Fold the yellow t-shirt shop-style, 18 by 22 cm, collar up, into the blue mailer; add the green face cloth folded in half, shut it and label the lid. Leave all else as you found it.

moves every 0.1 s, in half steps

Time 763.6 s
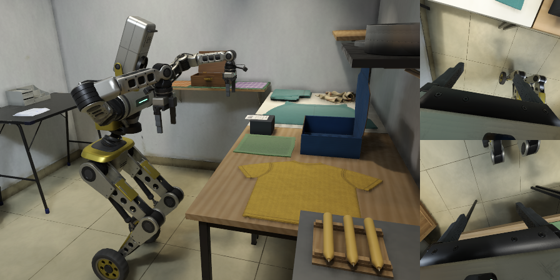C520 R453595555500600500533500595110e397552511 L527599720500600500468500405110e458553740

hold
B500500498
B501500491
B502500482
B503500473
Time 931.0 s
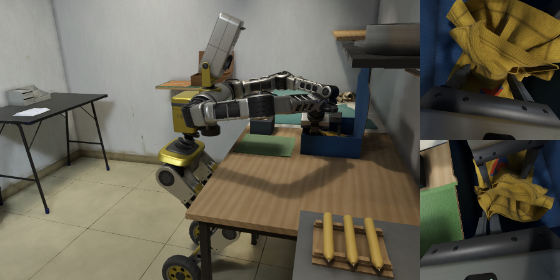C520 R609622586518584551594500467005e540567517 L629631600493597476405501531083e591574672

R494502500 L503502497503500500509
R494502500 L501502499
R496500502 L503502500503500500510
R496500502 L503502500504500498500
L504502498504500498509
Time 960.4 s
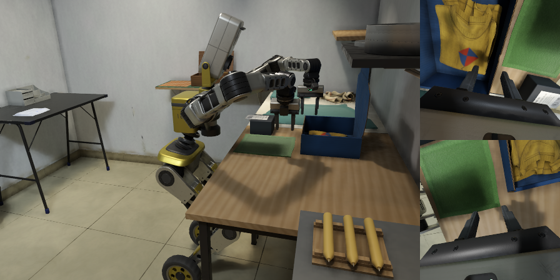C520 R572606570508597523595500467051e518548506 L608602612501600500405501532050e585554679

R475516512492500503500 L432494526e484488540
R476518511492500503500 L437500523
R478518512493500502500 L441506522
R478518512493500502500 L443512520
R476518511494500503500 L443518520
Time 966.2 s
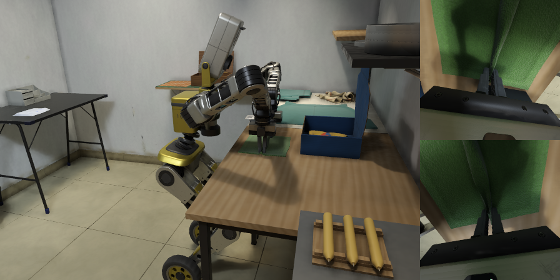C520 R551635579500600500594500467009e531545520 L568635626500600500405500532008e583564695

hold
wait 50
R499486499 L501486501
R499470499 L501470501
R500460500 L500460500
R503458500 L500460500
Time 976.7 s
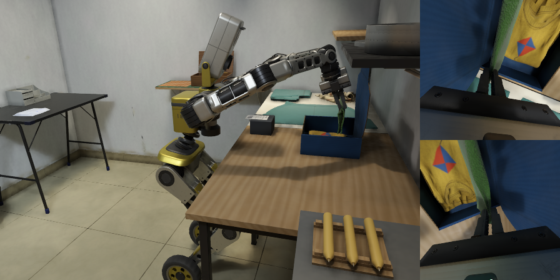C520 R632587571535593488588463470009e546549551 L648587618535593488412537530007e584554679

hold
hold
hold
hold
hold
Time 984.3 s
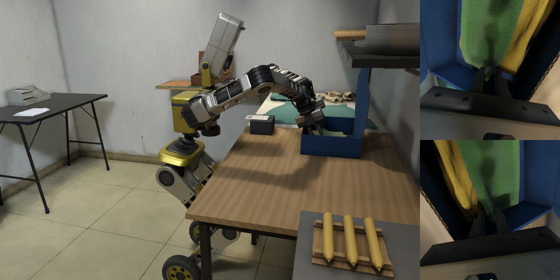C520 R612622577539591486586458470023e542548537 L629622625540591486414542529022e581567699

R492484503502500504500 L492484503502500504500
R489482503502500504500 L489482503502500504500
R489480503502500504500 L489482503502500504500
R489480503502500504500 L489480503502500504500
R490478505502500504500 L490478505503500506500
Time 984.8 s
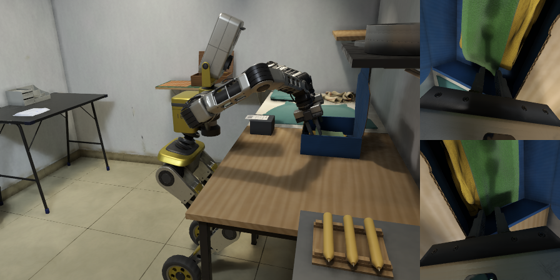C520 R609617578536593488587462470023e541546536 L626617626536592488413538530022e580564700

R492474503502500504500 L490476505503500506500
R492472503502500507500e492486503 L492472503502500507500
R490470505502500507500 L492468503502500507500
R492468503502500507500 L492468503502500507500
R492464503503500506500 L490466502503500506500
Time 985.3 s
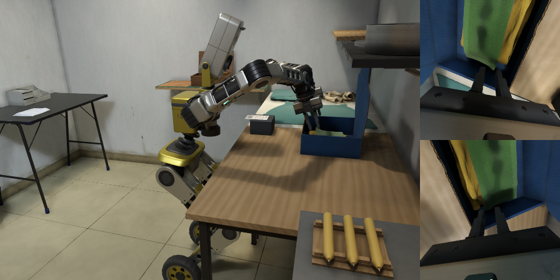C520 R607609579530595489590468469023e539543536 L623609626530595489410532531022e580561699

R490462502503500506500 L492462503503500506500
R490460502502500507500 L492458503502500507500
R493462502502500507500 L493460502502500507500
R494476503 L494476500
R499492501
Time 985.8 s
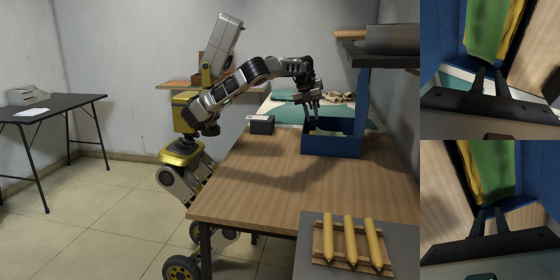C520 R605600580526596491591472469023e537541536 L621600627526596491409528531022e579558698

hold
hold
R509492470511506494503 L526490519487496502503
R519480441522510488506 L551480537475490504506e484514537
R523476431525512485500 L558476541469486504500
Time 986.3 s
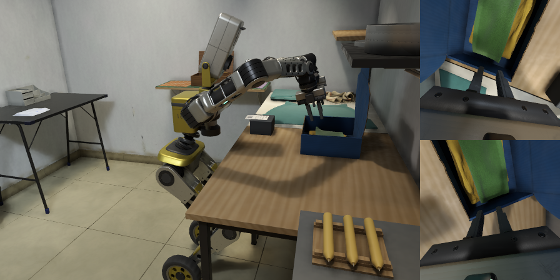C520 R608597572532595500587471461029e534541529 L628597632525595481407529523028e578559701

R523478437525512485503 L554476536470488502503
R524478443528512485500 L553478534470488502500
R525478444528512485503 L552478529472488504503
R525478447525512485500 L549478527472488504500
R524478451525512485503 L547480522470486502503
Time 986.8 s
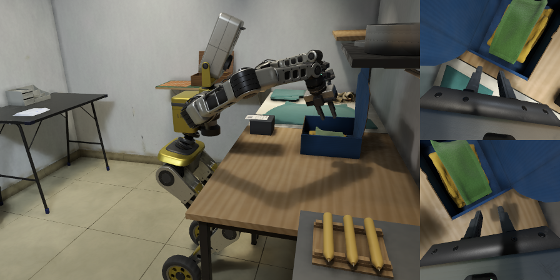C520 R614591556546587518578471445038e526547513 L642591640525587458405530504037e576564707

R524476457525512485500 L546480521469486504500
R525478458526512486503 L545478520469488504503
R526480461526512486500 L543478516470488502500
R526480464526512484503 L543480513470488502503
R526480467526512484500 L540480510472488504500
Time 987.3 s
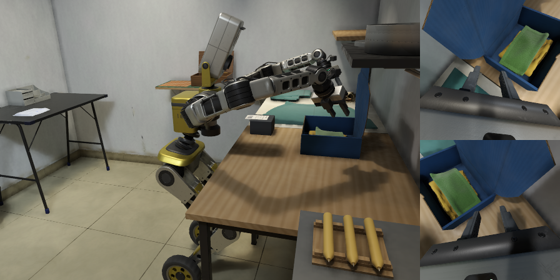C520 R621585546560573532567476430044e521554504 L654585645528573438404524485043e577568708

R527480471525512485503e488518483 L537480507472486504503
R527480474525512485500e491516486 L536480506470486502500e503506497
R525480477526512486503 L536482506469488504503
R526482478526512486500 L534482502470488502500
R528482479526512484503 L532484498470488502504
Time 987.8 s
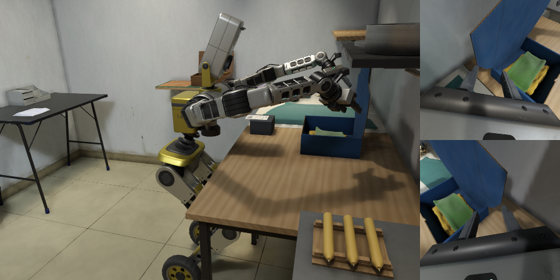C520 R628580538573555540555486418053e519559500 L664580646534555424406514468053e578571706

R526484484526512484500 L530482498470488502500
R525484485525512485504 L528482496470488505503
R525484488525512485500 L530484495470486505500
R525484491524512486500 L528486493472488504500
R524488495515506492500 L522488491483492501500
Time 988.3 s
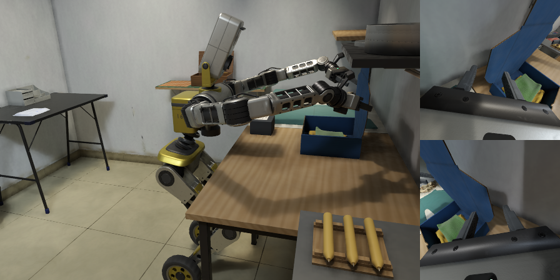C520 R635576535584535542545499411057e518566498 L672576644542535416410500456056e580575704

R523488499506502497500 L521490487
R524492503 L518490481
R523494508 L513492480
R514496508 L507496487
hold
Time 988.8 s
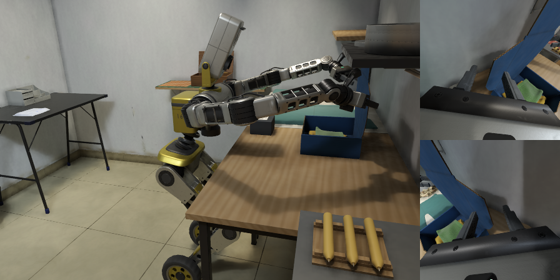C520 R640574536584534542545500410057e524566501 L675574640542534416411500455056e583574698

hold
hold
R511498505 L505498489
R522494515 L510494474
R526496522 L510494466
R525496523500500500482 L506494467500500500482
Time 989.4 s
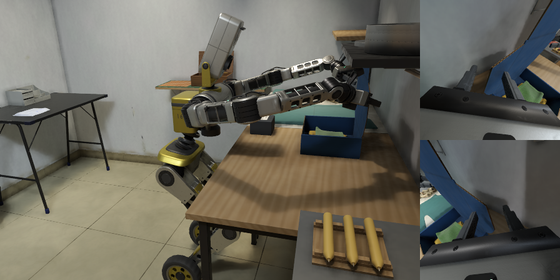C520 R644573539584534542545500410057e527566504 L677573636542534416411500455056e585573695

R513498521 L498496476e501492496
R501500517500502500482 L491498486500498500485e493494513
R492498512500508500500 L487500496500492500500e484498532
R489498509500514500500 L486500500500486500497
R489498509500516500500 L484500502500484500500
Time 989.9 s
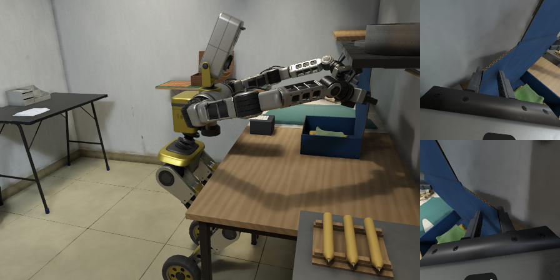C520 R644573543586535537539500408035e527561506 L675573632547535419413500450033e582572699

R489500509500516500496 L486500500500484500500
R489500512500518500500 L486500498500484500500
R489500512500518500496 L486500495500484500496
R491502513500516500500e489434541 L486500492500484500500
R492502514500514500496e494450538 L486500492500486500496
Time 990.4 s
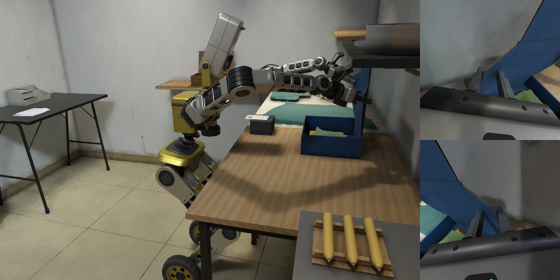C520 R641573544591534522523500403031e522543513 L671573634560534428423501436031e577570708

R491504519500512503500e497466530 L485500489500488500500
R492504520501514501496e501484517 L484502488500486500497
R494502521500516500500e504498507 L484502485501484501500
R496500521500516500497e510506501 L485502486501484501496
R498500520500516500500e511506502 L487502488500484500500
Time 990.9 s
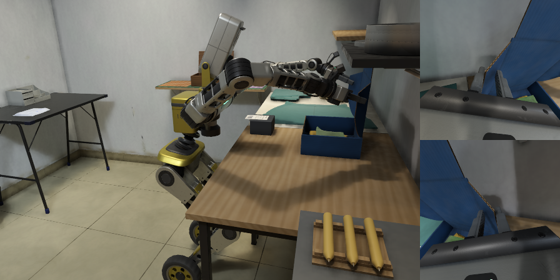C520 R639573547593535508508500400025e522539516 L668572632571534438434500425025e573565711

R496502519500516500500e512502508 L488502489500484500500e491472497
R496502516500510500500 L493502490500490500500e496480496
R500502508500504500500 Le498490496
hold
L500502497501500501500
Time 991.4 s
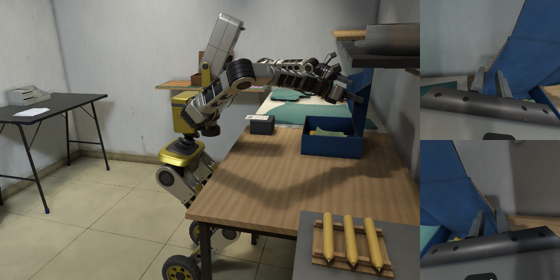C520 R638573549594534500500500400025e523540517 L666572631575534443440500420025e571561711

hold
hold
R503500506500500500497 L501500496501498501497
R503500506499508501500e510504504 L503500491501492501500
R503500508500514503500e517508508 L501500487502486504497
R503500511500518503500e519504518 L497500486502482504500
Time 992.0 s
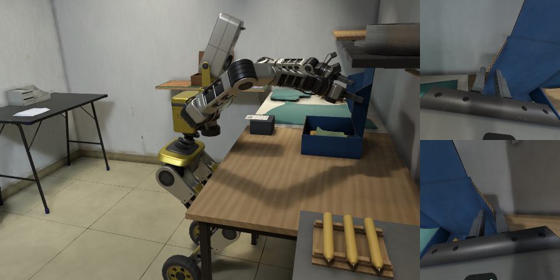C520 R638573549594535495494500400023e525540518 L666572630578535448444499417020e572559710

R500502514500518503496 L493500488501482501500
R499502516500518500500 L493500490501482499500
R501502517500520500497 L494500489501480499496
R501502517499520501500 L493500488500480500500
R502502516499518501500 L494500489500480500497
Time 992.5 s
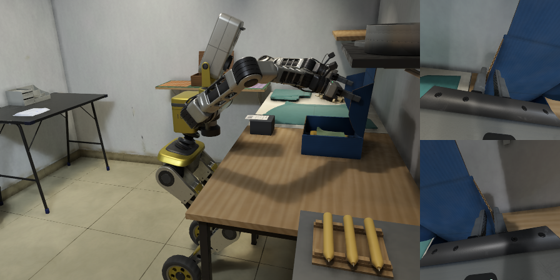C520 R638573552591536478476500403017e529539525 L663572627585535462460499408017e573557706

R502502516500518500500 L497500489503480500500
R502502516500518500496 L495500487503480500500
R503502517499518501500 L495500487500482500500
R505502515500520503497 L495500487500482500496
R505502515501520501500 L498500487500480500500
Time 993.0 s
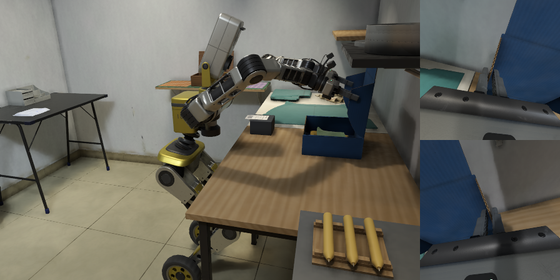C520 R639573555585536462460500408011e534538534 L662572625591536478476500403011e576554700

R503502514500518500500 L498500487500480500500
R505502513500518500500 L498500487501480501500e510478460
R505502513500518500500 L500500489501482501500
R505502510500512500500 L500500492501488499500
R503502506499504501503 L500500497500494500503
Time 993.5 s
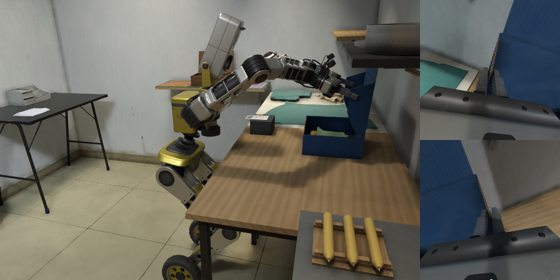C520 R640572558579535450446500416011e539540544 L661572622593536492492500400011e579550691

L501500499500498500500
R500502500501500501495 L500500500500500500496
L500500500
hold
hold
hold
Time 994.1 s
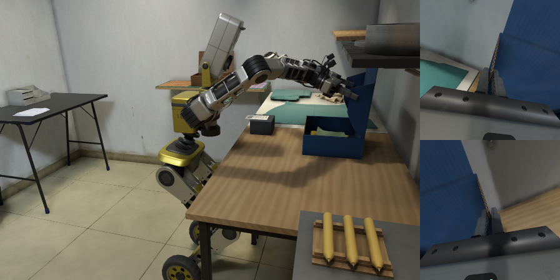C520 R640573558578536449446500416009e539540544 L661573622593536493492500400009e579550691

R501500501499492499497 L501500499500506500500
R501500501499486499500e488490483 L501500499500514497491
R501498499500484497500 L500500500500516497500
R500498497500486497500 L502498504500514497500
R500498497499492499500
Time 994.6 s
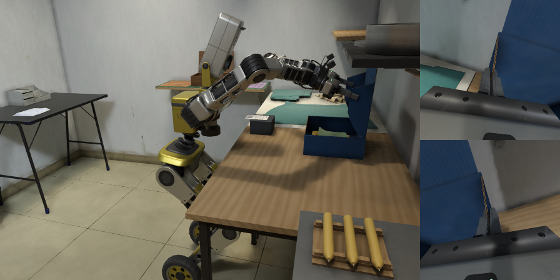C520 R640573558584535459456500410003e537539539 L661573622592535483481501402003e578552696

L500498500500502500500
hold
hold
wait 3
L497498500
hold
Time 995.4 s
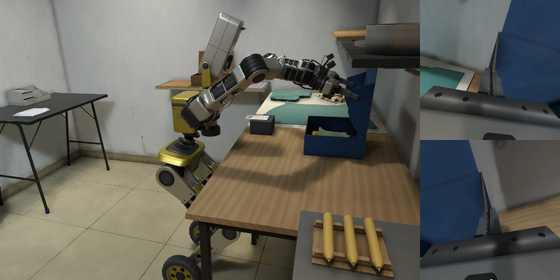C520 R640573558585534459457499410003e536538539 L661572622592535482480501402003e578552696

hold
R500500500500500500500
hold
R493502502 L493502502
R485506505500500497500 L485506505499500499500
R476508508500500494500 L478508506497500497500
R476512508500500494500 L476510508497500497500
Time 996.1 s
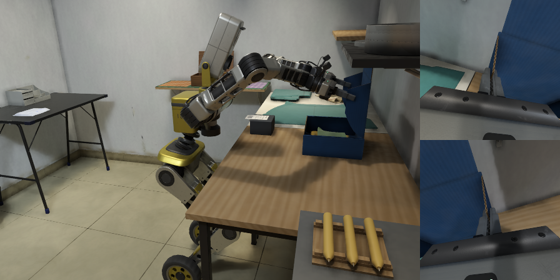C520 R636574559586532460457500410003e535538538 L658573623593532481480500402003e577554698

R476514508501500496500 L476514508497500500500
R478516509501500496500 L478516506
R479518508501500496500 L478518506497500503500
R479520508500500497500 L479520505
R479520508500500497500e497496503 L480520506497502503500e493504513
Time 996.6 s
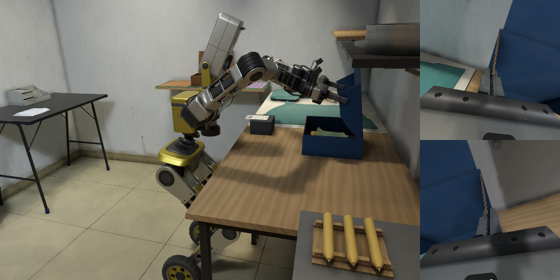C520 R630577562588527460458502409003e534537536 L651576625594529481480498402003e575556703

R479520508503500497500e497496503 L480522506497502503500e492504514
R480522506503500497500 L480522506497500503500
R480522506501500496500 L482524505497500503500
R482524508 L482524505497502503500
R482524508501500499500 L482526505497502503500
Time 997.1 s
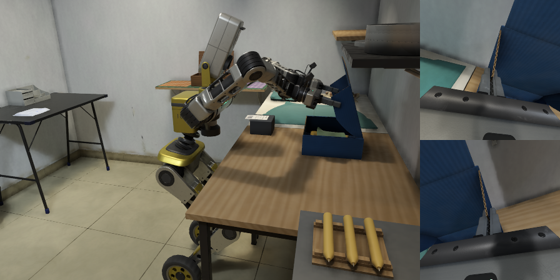C520 R625581563589523460458505409004e534536537 L646580627594526479479496402003e574559707

R483526506500500497500 L483526503497502503500
R483526506501498496500 L485528505497502503500
R487522505 L489524503
hold
hold
hold
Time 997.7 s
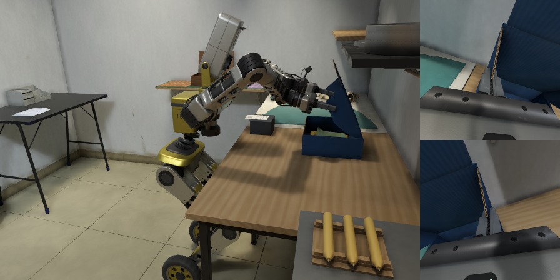C520 R622584564590520460459506409004e535537536 L643584628594525478479495402003e573562709

R494512503500500500500 L496514502500500503500
R487520505500500497500 L489518503499500501500
R486524506501500496500 L486524503497502503500
R486526506501498496500e507506507 L486524503497502503500
R487528505500498497500 L489526503497502503500
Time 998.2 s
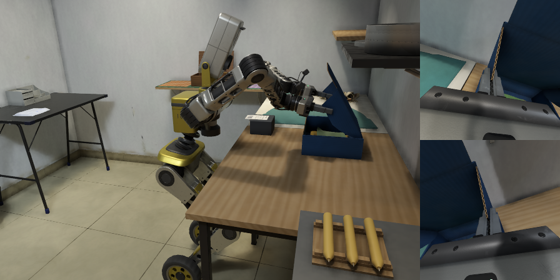C520 R619588565591516461459507409004e536538537 L640587629595523477478494403003e573564711

R487528505500498497500 L489528503497502503500
R489530506501500499500 L490528502497502503500e497506506
R490530505503500497500 L490528502497502503500e497506506
R490530505501498496500 L490530502499502501500e499512507
R492530503 L493528502499502501500e499512507
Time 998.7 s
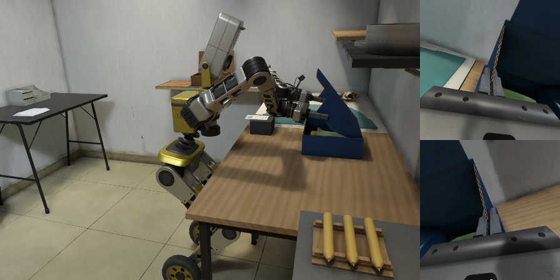C520 R615594567592511462460509409004e539541539 L636593630595520476477492403003e572567713

R497520503500498500495 L497520500e500508503
Le500500500
R501506501501500501500 L501506499
hold
hold
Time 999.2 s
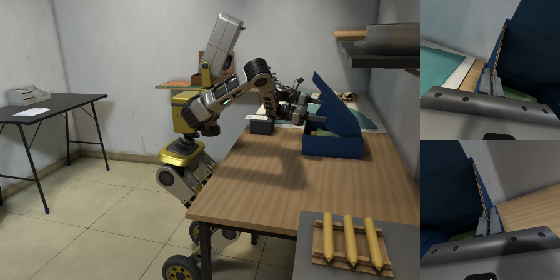C520 R615596567592511462461509408004e540543539 L636595630595520475477491403003e572568713

L501504499500502503500
hold
hold
R497514500501498499500 L499514499
R494524503503498497500 L494524500499502501500
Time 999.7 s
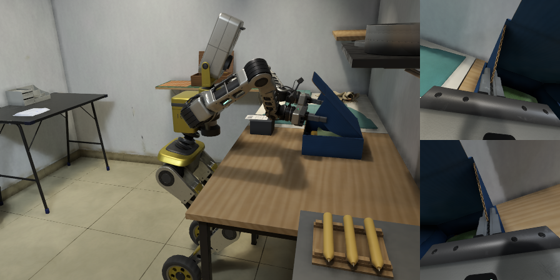C520 R614597567592509462461508408003e540543540 L635596630595519475476491403003e572569713

R494532503503498497500 L494530500499502501500
R494534503504498498500 L494532500499502501500
R496534502503496500500 L497532500
R496532502503496500500e510516507 L497530500500504503500
R499522501 L500520500
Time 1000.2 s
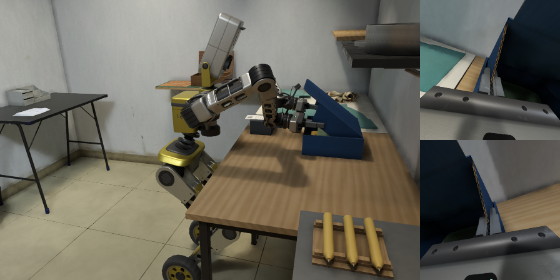C520 R613603568593504462462509408003e544548542 L633603631595516473475490404003e572573714

R500514500 L501510499
hold
hold
R503508500504498504511 L503504497500500503511
hold
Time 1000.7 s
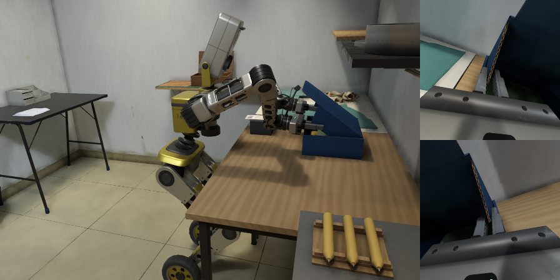C520 R613605568593505463462510408015e544548543 L633604631595517473475490404014e572574714

hold
hold
hold
hold
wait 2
L504500501
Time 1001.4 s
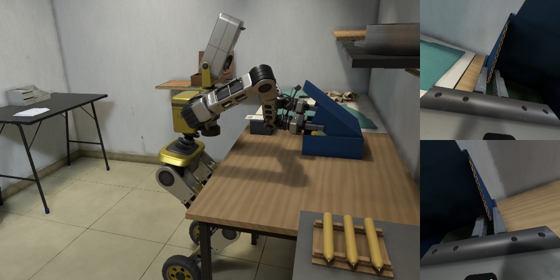C520 R613605568593506463463510408014e544548542 L634604631595517473475490404014e573573714

hold
hold
hold
L500502500500500500486
hold
hold
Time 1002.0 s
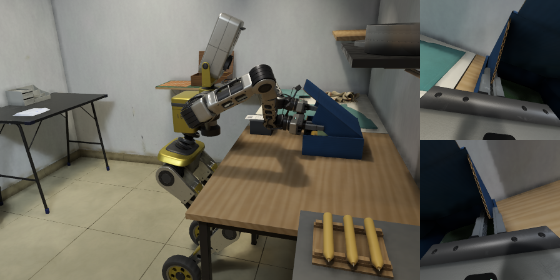C520 R613605568593506463463510408014e544548542 L634604631595517473474490404003e572573714

hold
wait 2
R491500495500500500506
R483500489
R474500495
R468500505
